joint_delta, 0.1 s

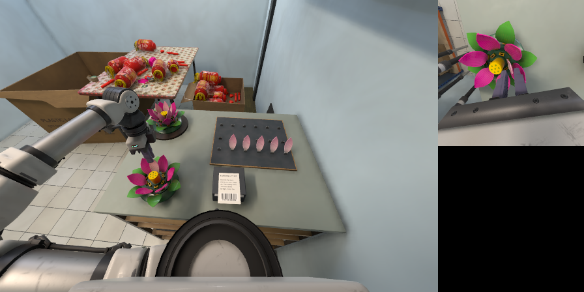R joints -95 103 85 114 72 96 59, 563 256 125, -14 -3 -99, 97 19 -15, 14. Torso joints 582. Base. Head 0 50. Camera 247 0 569, 64 0 -77, 0 -100 0

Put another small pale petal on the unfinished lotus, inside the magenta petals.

R522514483494479509486500 B500500500
